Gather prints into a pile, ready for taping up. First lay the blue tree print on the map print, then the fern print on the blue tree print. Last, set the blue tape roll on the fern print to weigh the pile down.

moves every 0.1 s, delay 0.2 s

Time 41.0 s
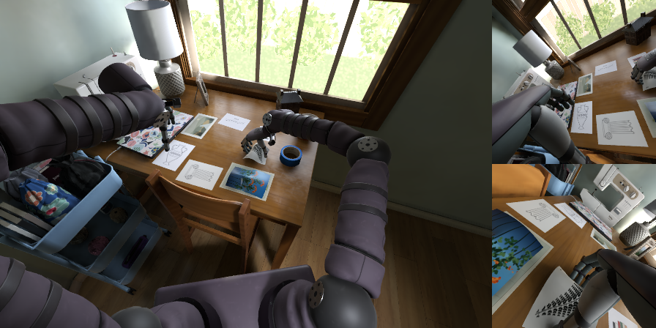C550 R514681420499600501406499534073t515484639i521573640m504570640r487569636l473571621e582596336 L440611376500600500513500401114t515524637i521391641m504391641r487390636l472389618e424535260

Ri500496500
hold
hold
hold
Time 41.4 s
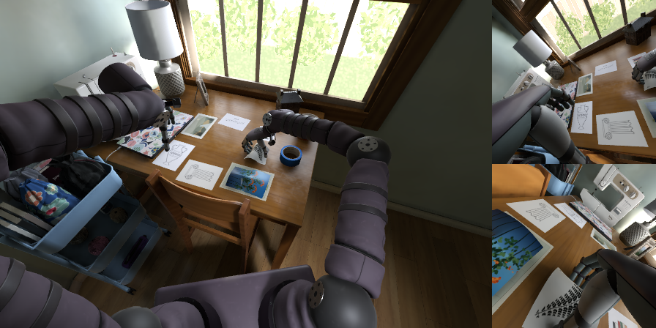C550 R514681420499600501406499534071t515484639i521572640m504568640r488568636l473570621e582596337 L440611376500600500513500401114t515524637i521391641m504391640r487390636l472389618e424535260

hold
Ri500500501
Rt500506502i500498500r500498500l500498500
Rt501511502i500496499m500498499
Rt501515503i500493499m500496499
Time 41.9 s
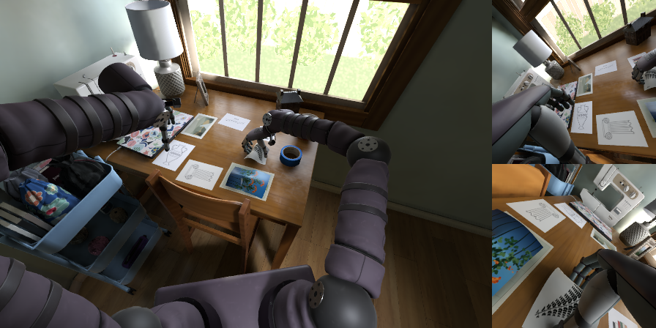C550 R514681420499600501406499534071t515485640i521572640m504568640r488567636l473570621e582596336 L440611376500600500513500401114t515524637i521391641m504391641r487390636l472389618e424535260

hold
Rt500513502r500499500 L500500499
Rl500499500
R500506498t500512501m500499500r500499500
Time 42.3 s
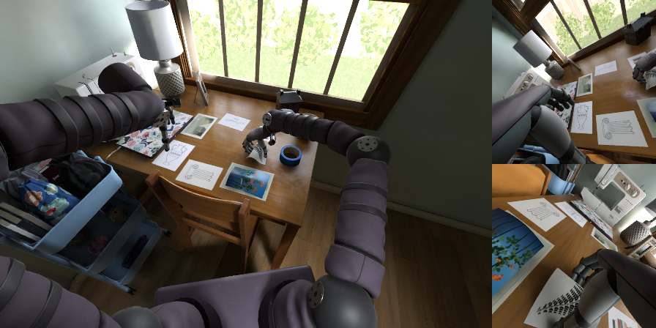C550 R515681420501600500406500534062t515489641i521567639m504564639r488566636l473568621e581596337 L440611376500600500513500401114t515524637i521391641m504391640r487390636l472389618e424535260

Ri500498500r500499500 L500499499
R500505498
Rl500499500
R500504498t501509501
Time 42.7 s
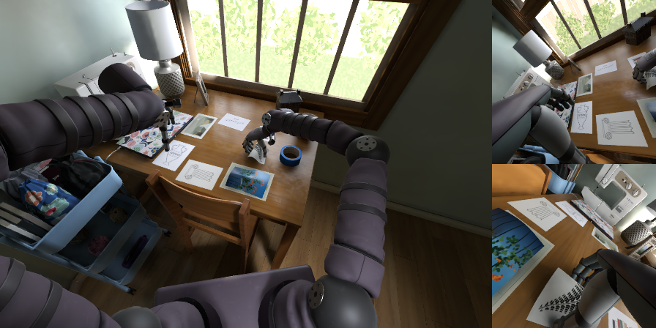C550 R515681420501600500406501534057t514493641i521566639m504564639r488564636l473567621e581596337 L440611376500600500513500401114t515524637i521391641m504391640r487390636l472389618e424535260

Rm500499500
R500503498
Rr500499500
hold
hold
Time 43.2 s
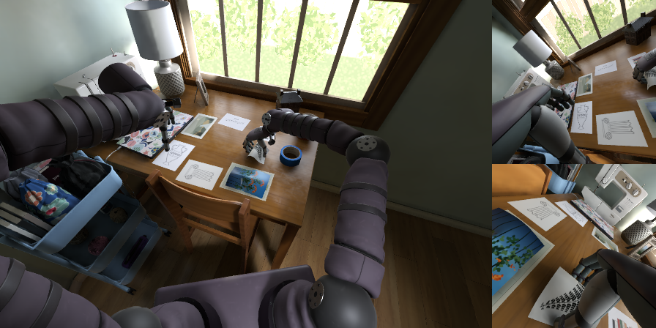C550 R515681420501600500406501534055t515495641i521565639m504563640r488564636l473566621e581596337 L440611376500600500513500401114t515524637i521391641m504391641r487390636l472389618e424535260

R499502498
hold
hold
hold
hold
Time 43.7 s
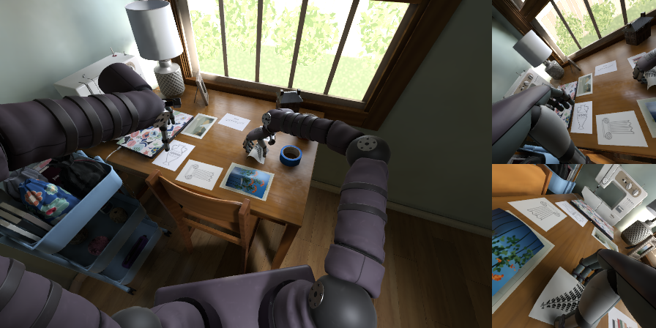C550 R515680420501600500406501534054t514495641i521565639m504563640r488563636l473566621e581596336 L440611376500600500513500401114t515524637i521391641m504391640r487390636l472389618e424535260

R500502499
R500501499
hold
Ri500499500
hold
